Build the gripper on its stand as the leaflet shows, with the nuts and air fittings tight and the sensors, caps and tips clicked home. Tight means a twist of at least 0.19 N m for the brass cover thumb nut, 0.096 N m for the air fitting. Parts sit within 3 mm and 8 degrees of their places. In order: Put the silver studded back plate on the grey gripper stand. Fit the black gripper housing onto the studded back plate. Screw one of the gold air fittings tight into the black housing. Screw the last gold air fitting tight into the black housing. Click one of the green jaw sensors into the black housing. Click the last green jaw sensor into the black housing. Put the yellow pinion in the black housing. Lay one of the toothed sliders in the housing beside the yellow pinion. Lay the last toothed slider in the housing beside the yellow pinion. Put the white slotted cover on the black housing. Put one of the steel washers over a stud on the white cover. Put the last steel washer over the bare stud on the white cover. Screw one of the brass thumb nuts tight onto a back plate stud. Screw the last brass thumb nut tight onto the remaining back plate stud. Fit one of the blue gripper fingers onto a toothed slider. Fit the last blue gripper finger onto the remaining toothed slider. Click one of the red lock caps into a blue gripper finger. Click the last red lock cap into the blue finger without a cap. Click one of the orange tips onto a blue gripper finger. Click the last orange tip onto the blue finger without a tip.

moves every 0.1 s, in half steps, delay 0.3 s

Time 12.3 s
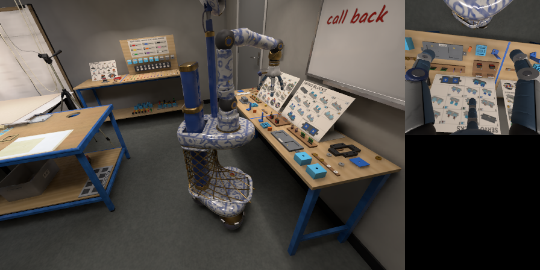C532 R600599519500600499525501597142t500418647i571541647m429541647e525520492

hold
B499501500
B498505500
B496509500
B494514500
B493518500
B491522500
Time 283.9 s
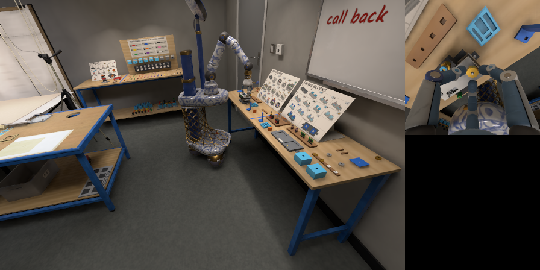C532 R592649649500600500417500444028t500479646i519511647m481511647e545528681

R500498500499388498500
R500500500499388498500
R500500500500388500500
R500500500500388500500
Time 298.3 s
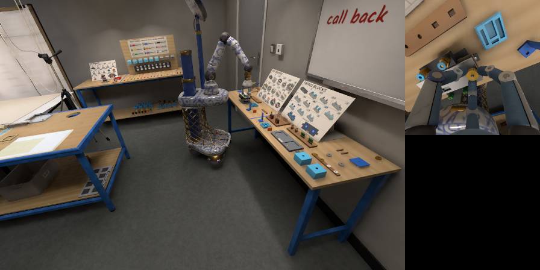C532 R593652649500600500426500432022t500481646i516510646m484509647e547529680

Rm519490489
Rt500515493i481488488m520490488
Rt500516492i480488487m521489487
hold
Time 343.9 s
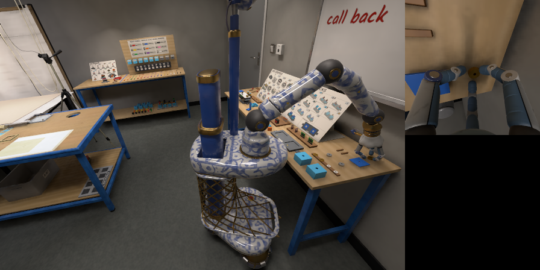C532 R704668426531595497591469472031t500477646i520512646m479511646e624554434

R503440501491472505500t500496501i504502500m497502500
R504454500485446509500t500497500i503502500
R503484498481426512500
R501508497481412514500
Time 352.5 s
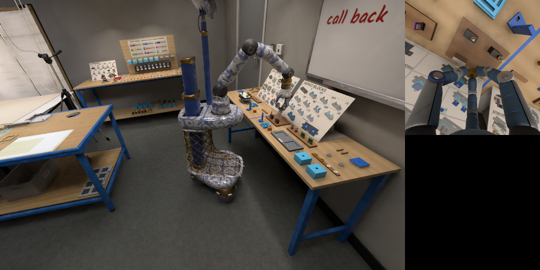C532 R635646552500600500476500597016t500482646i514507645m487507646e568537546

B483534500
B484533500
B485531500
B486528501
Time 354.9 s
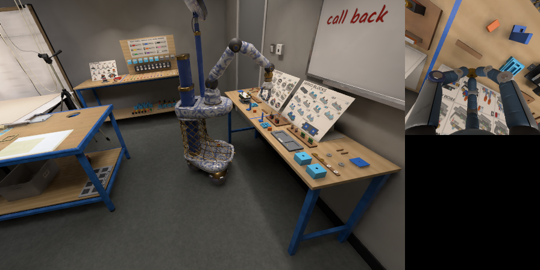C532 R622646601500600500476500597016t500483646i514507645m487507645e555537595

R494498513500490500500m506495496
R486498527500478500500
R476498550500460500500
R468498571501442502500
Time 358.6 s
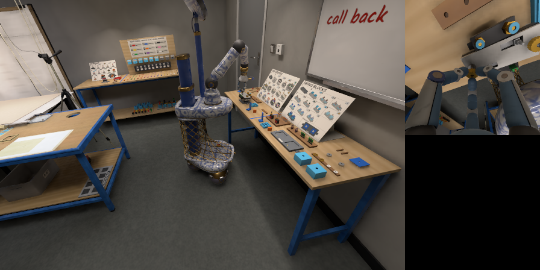C532 R588648680495600502429497430016t500483645i514507645m487507645e565541615

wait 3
R500502500
R500498500
R500496500
R500496500
R500494500
R500492500
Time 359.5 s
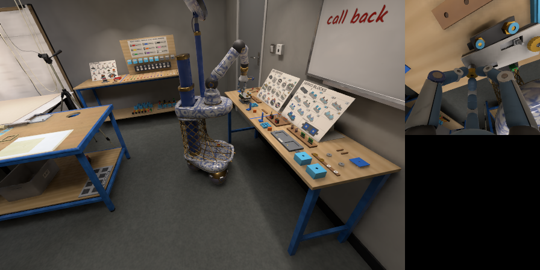C532 R588648680494600502429497430016t500483645i514507645m487507645e565541615

R499492498
R499494498
R500494500
R502492499
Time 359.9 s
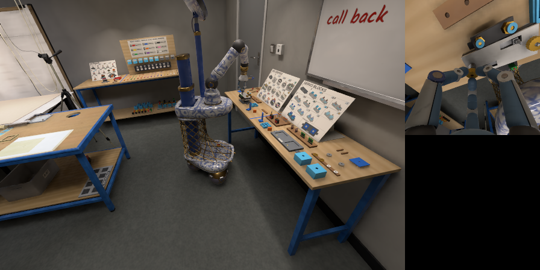C532 R588647680495600502429497430016t500483645i514507646m487507645e565541615

R503492493
R505490490
R506490487
R506490487
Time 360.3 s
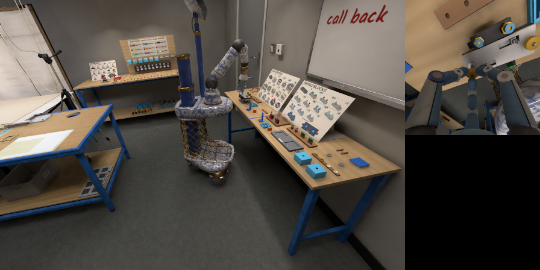C532 R589645679495600502429497430016t500483645i514507646m487507645e564540615

hold
hold
hold
hold
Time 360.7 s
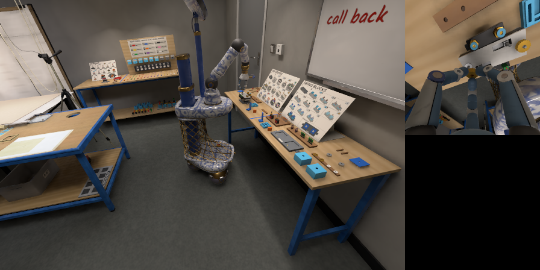C532 R590643677495600502429497430016t500483645i514507646m487507645e563539612

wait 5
R497508507
R496516512
R496518512
R496514509499500498500
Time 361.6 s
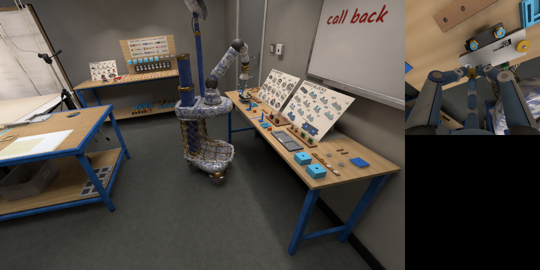C532 R590644677494600502429497430016t500483645i514507646m487507645e563539612

R496510505
R497508502
R498508501
R497504499
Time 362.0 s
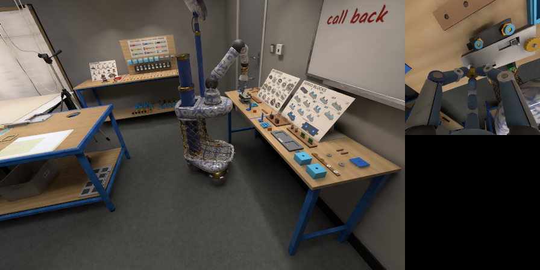C532 R589647679495600501429497430016t500483645i514507646m487507645e565540615

R497502499
R497504499
R498506501
R500508500
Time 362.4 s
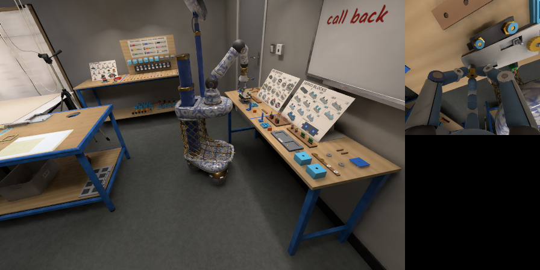C532 R588648679495600501429497430016t500483645i514507646m487507645e565541616

Rt500504499i494497498m506496497
hold
hold
hold
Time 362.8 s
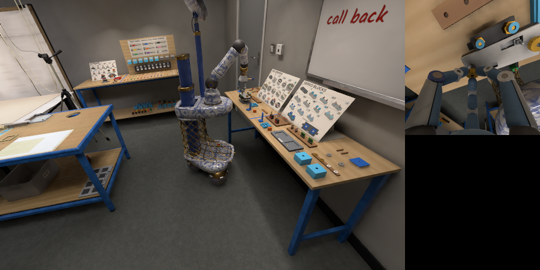C532 R588649680495600501429497430016t500483645i515507646m488507644e565541616

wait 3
R499504498
R499500498
R500498500
R498496501
R498494501
R500494500
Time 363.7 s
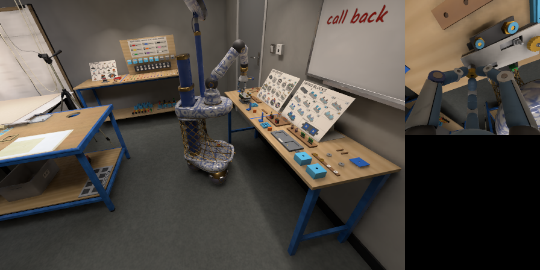C532 R588648679495600501429497430016t500482646i514507646m487507645e565541616

R500494500
R499492498
R499492498
R501492497
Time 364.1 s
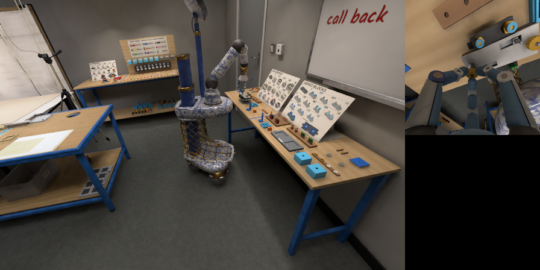C532 R588647680495600501429497430016t500483646i514507646m487507645e564541616

R504492495
R506490491
R509488488501500502500
R508490486
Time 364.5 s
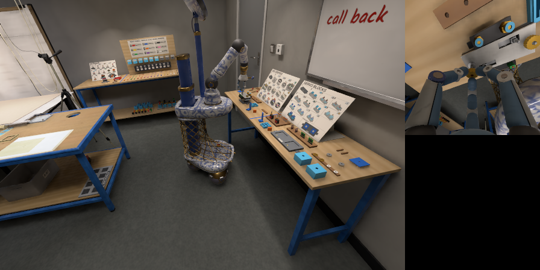C532 R588646679495600501429497430016t500483646i514507646m487507645e564540615

hold
R501498497
hold
hold
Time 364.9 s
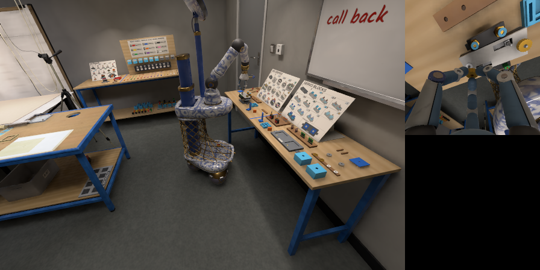C532 R590644677494600502429497430016t500483646i514507646m487507645e563539613

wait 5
R498508508t500505498i494497497m506497497
R497516514
R497516514499500498500
R496514509
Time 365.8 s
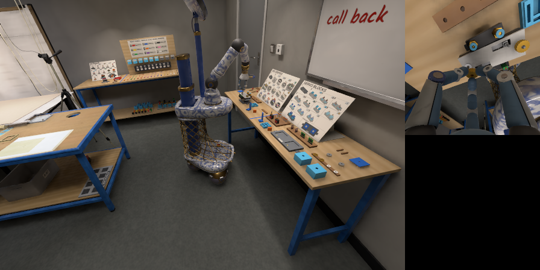C532 R590643676494600501429497430016t500483646i514507646m487507645e563539612

R496510505
R498508501
R498508501
R496510500
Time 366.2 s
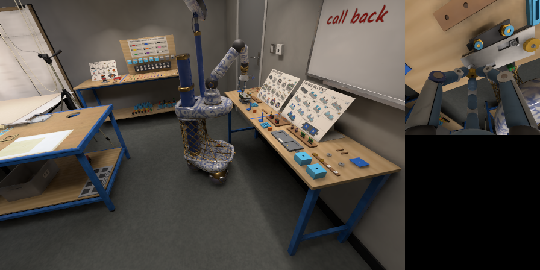C532 R589647679495600501429497430016t500483646i514508646m487507645e565541615

R496512500
R497512499
R500510500
R499506498
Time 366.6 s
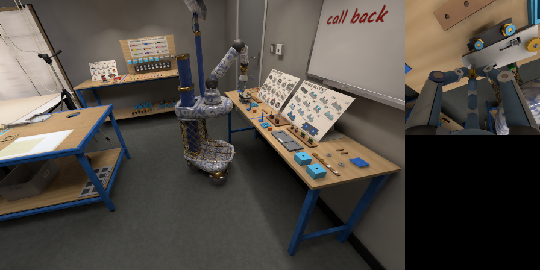C532 R589647679495600501429497430016t500483645i514508646m488507645e565541615

R502506499
hold
hold
hold
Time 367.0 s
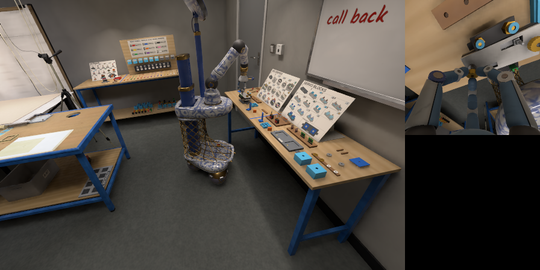C532 R588648680495600501429497430016t500483646i514508646m487507645e565541616

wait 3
R501502497
R501500497
R500498500
R500496500
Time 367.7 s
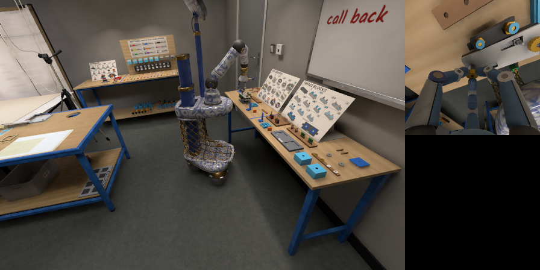C532 R588648680495600501429497430016t500483646i514508646m487507645e565541616

R500494500
R499492498
R499492498
R502492499
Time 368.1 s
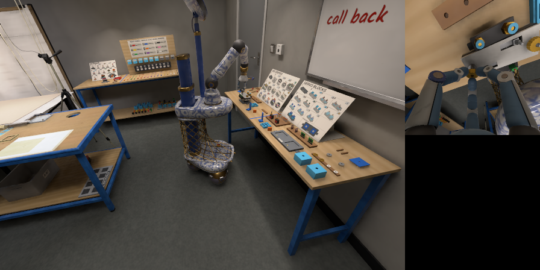C532 R588648680495600501429497430016t500483646i514508646m487507645e565541616

R502492499
R501494497
R501492494
R504490491
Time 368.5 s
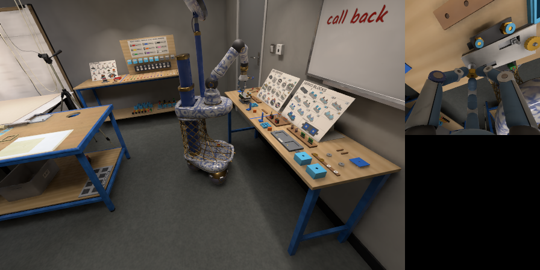C532 R588646679495600501429497430016t500483646i514508646m487507645e564540615

R507490489501500502500
R507490489
R505494492
R501498497
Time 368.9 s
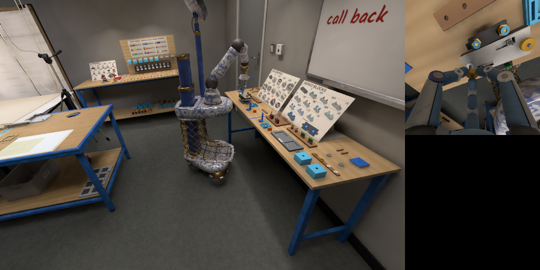C532 R589644678495600501429497430016t500483646i514508646m487507645e563539614

hold
hold
hold
hold
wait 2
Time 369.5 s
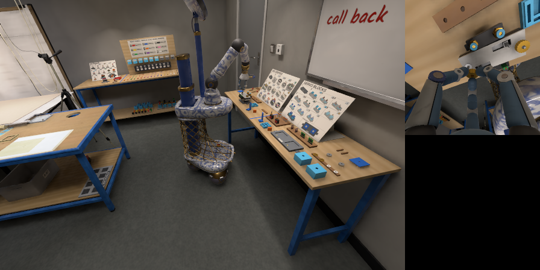C532 R590644677494600501429497430016t500483646i514508646m487507645e563539612

Ri495495497m507498497
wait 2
R497506507t500502499i497498498m504499498
R492514514
R493516516499500498500
R495514510m503498499
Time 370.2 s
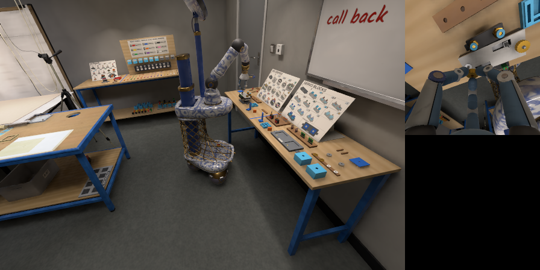C532 R590644677494600501429497430016t500483646i514507646m488507645e563539612

R496508505
R498504501
R498506501
R497506499
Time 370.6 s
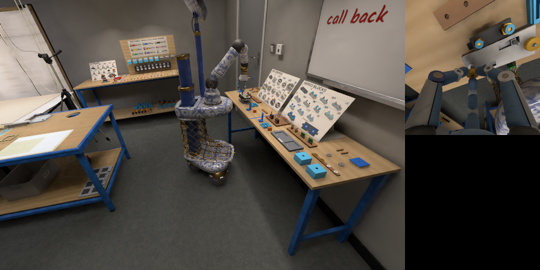C532 R588647679495600501429497430017t500483646i515508645m488508645e564540615

R497502499
R498502501
R498506501
R500506500
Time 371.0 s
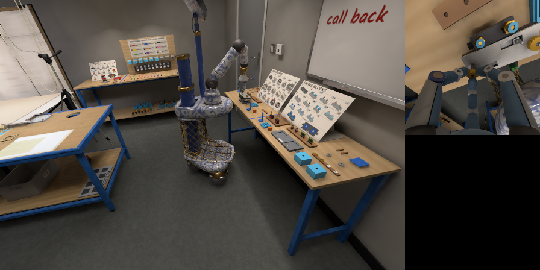C532 R588648680495600501429497430016t500483646i515508645m488507646e565541616

Rt500504499i496497499m504498498
Ri495497498m504498497
Rt500505498i494496498m505497497
hold
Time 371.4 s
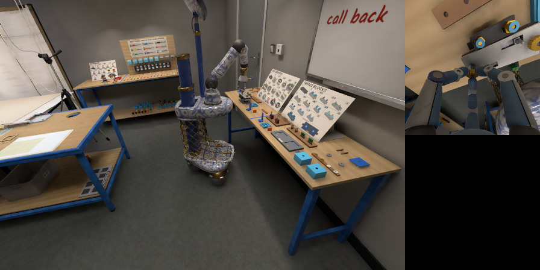C532 R588648680495600501429497430016t500483646i515508645m488507645e565541616

hold
hold
hold
R499502498
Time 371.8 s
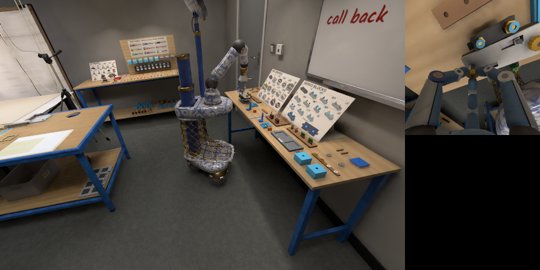C532 R588648680495600501429497430016t500483646i514508645m488507645e565541616

R499498498
R498496501
R498494501
R498494501t500502499i497498498m503498498
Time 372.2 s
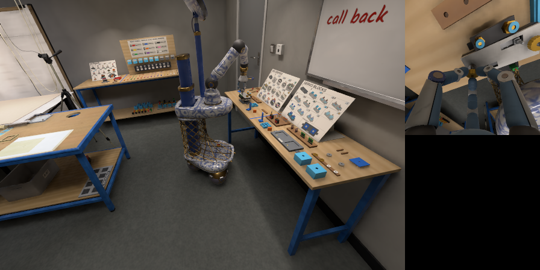C532 R588648680495600501429497430016t500483646i514508645m488507645e565541616

R500494500
R500492500i497498499
R500492500
R501494497
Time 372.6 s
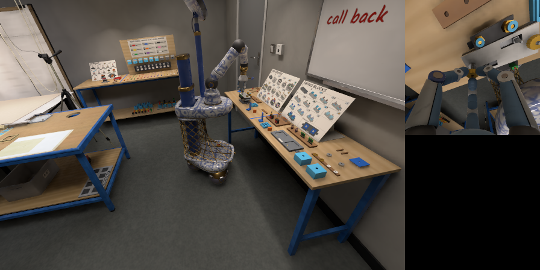C532 R588647680495600501429497430016t500483646i515508646m488507645e565541616

R502494496
R503490493
R507490489t500503499i496497498m504498498
R508490486501500502500
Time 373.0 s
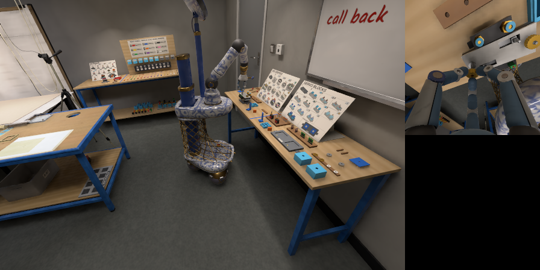C532 R588646680495600501429497430017t500483646i515508646m488507645e564540615

R509490488t500504499i495497498
R506494491
hold
hold
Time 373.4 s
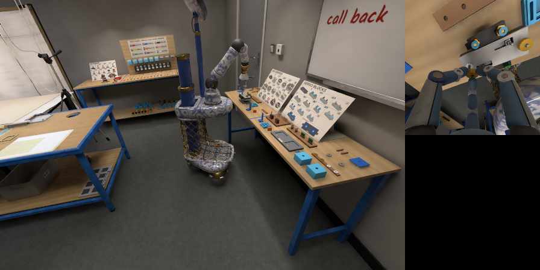C532 R589644677494600501429497430017t500483646i515508646m488507645e563539613

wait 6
R497508507
R494514513
R494516513
R495512510501500497500
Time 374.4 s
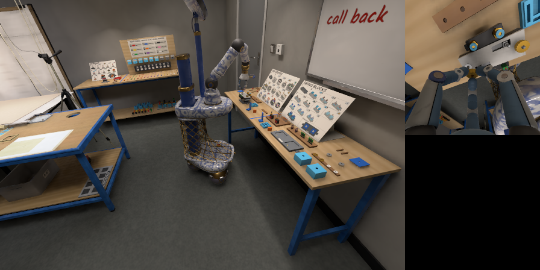C532 R590643676494600501429497430016t500483646i515508646m487507645e563539612

R496508505
R497506502
R497506499
R497506499i495497497m504497498
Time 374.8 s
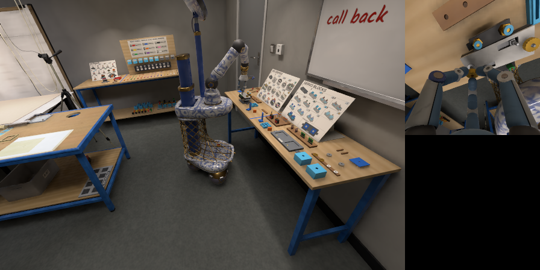C532 R589647679495600501429497430016t500483646i515508646m487507645e564540615

R497504499i494496497
R497504499
R500506500i496498498m504498498
R500506500
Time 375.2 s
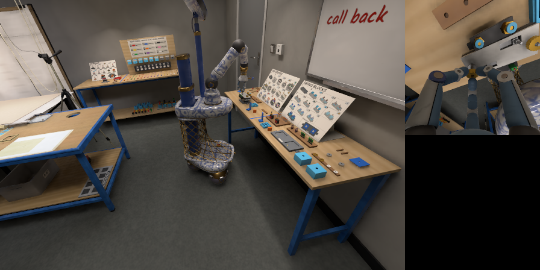C532 R588648679495600501429498430016t500483646i514508646m487507645e564540615

Ri496497498
Rt500505498i495496498m505498498
hold
hold
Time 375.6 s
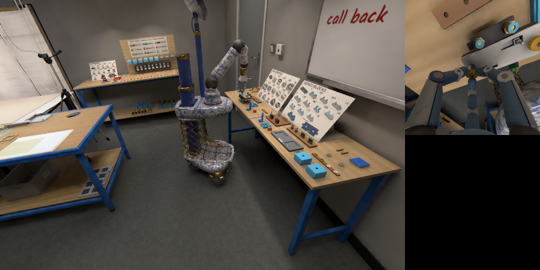C532 R588648680496600501429498430016t500483646i514508645m487507645e565541616

Rm506497497
hold
hold
R499500498
R499498498
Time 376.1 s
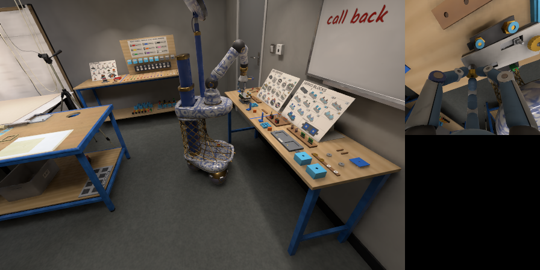C532 R588648680496600502429498430016t500483646i514508646m487507645e565541616

R499496498
R500494500
R500494500
R500494500
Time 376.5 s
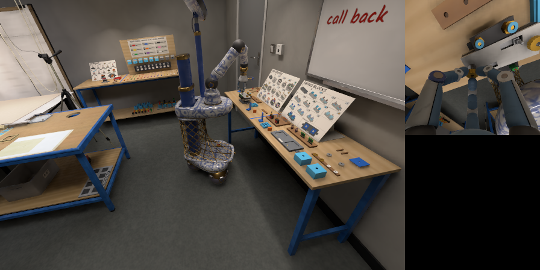C532 R588648679496600501429498430016t500483646i514507646m488507645e565541615

R500492500
R500492500
R500494500
R501494497
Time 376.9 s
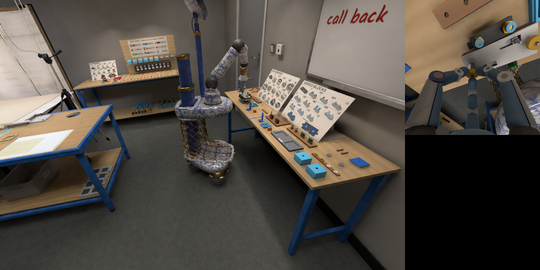C532 R588647679495600501429498430016t500483646i514508646m488507645e564540615

R503492493
R507490489499500503500
R509490488
R509490488
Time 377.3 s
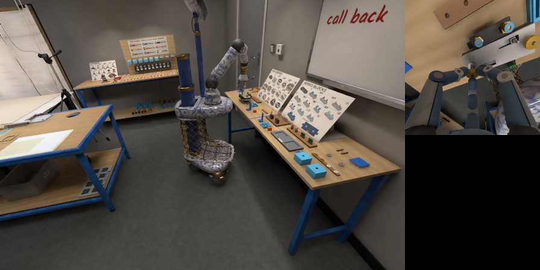C532 R588646679496600501429498430016t500483646i514508646m488507645e563540615

hold
Ri493497497m505497498
hold
hold
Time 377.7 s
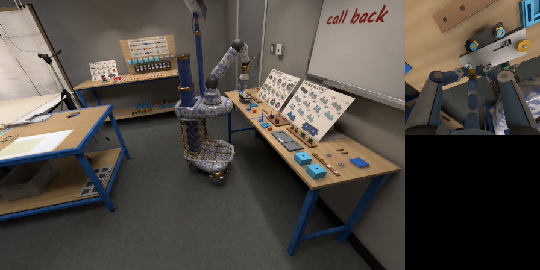C532 R590643676494600501429497430016t500483646i514508646m488507645e563539613

Rt501504498i495496497m504497497
Rt500502499i497497498m503498498
hold
hold
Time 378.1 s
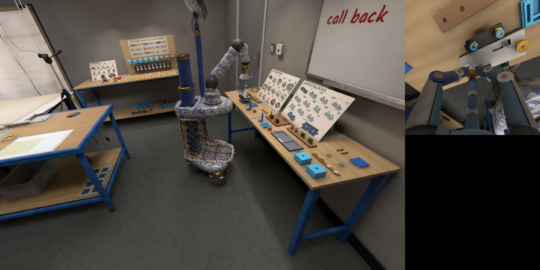C532 R590643677494600501429497430016t500483646i514508646m487507646e563539612

hold
R498506508
R495514515
R495516515
R496512512501500497500
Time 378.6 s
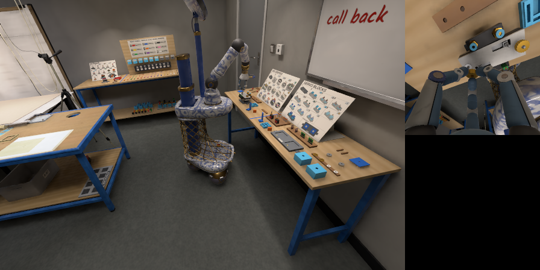C532 R590643677494600501429497430016t500483646i514508646m487507646e563539612

R495508508
R497506502
R497506499
R497506499t500504498i497497498m504498498
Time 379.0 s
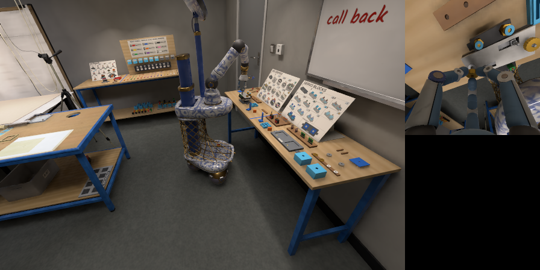C532 R589647680495600501429497430016t500483646i514508646m487507646e565541615

R498506501t500505498i496496498m505498498
R498504501t500503499i497497499m503499499
R500504500
R500506500m503498498
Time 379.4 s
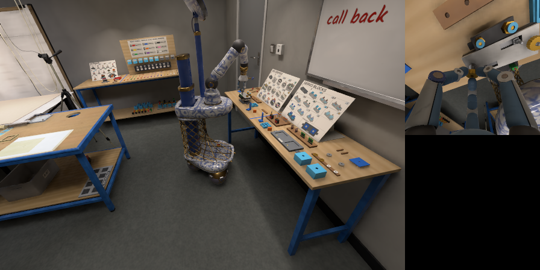C532 R588648680495600501429498430016t500483646i514508645m487507645e565541616

Rt500504498i495496498m504497498
Ri495495497m505497497
Rt500505498i494495497
hold
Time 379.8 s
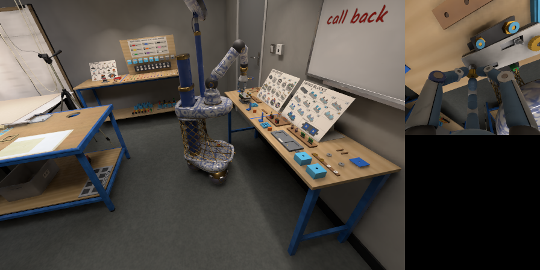C532 R588648680496600501429498430016t500483646i514508646m488508645e565541616

hold
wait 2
R500500500
R500498500
R500496500
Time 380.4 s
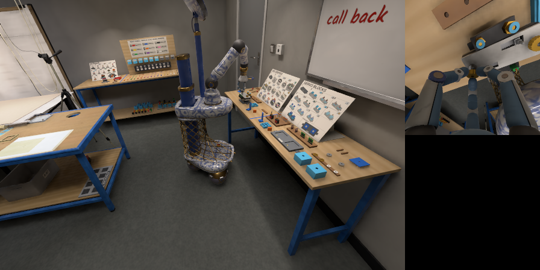C532 R588648680496600501429498430016t500484645i514508646m488508645e565541616

R500494500t500502499i496497498m502498499
R500492500
R500492500m503498499
R500494500
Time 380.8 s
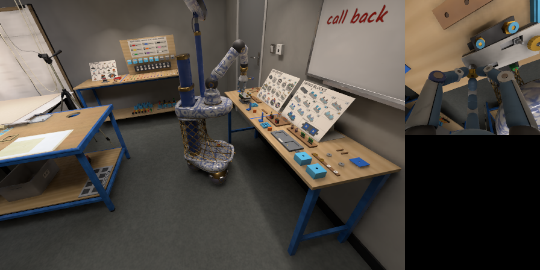C532 R588648680495600501429498430016t500483646i514508646m487508645e565541616

R500494500
R500492500
R501492497
R505492492
